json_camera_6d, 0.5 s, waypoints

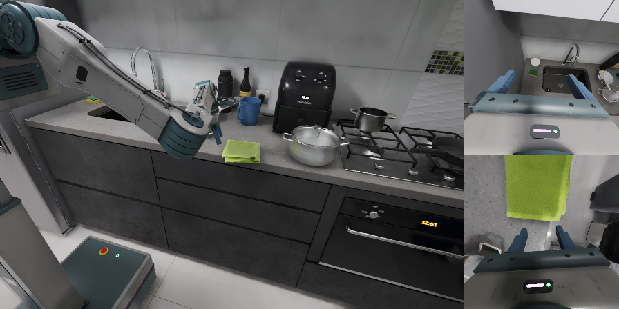R -55 -72 947, 23 83 51, -2 53 -85, 59. L -952 -736 841, 20 9 98, 96 18 -21, 110. Camera 1411, 3 -85 -52
{"right": {"position": [-0.055, -0.072, 0.947], "rotation": [0.972, -0.187, -0.140, -0.021, 0.525, -0.851], "gripper": 0.059}, "left": {"position": [-0.952, -0.736, 0.841], "rotation": [0.190, -0.981, 0.048, 0.961, 0.176, -0.215], "gripper": 0.110}}

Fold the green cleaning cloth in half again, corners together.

{"right": {"position": [-0.048, -0.053, 0.937], "rotation": [0.979, -0.146, 0.140, 0.196, 0.518, -0.833], "gripper": 0.047}, "left": {"position": [-0.953, -0.736, 0.841], "rotation": [0.190, -0.981, 0.047, 0.961, 0.175, -0.215], "gripper": 0.110}}
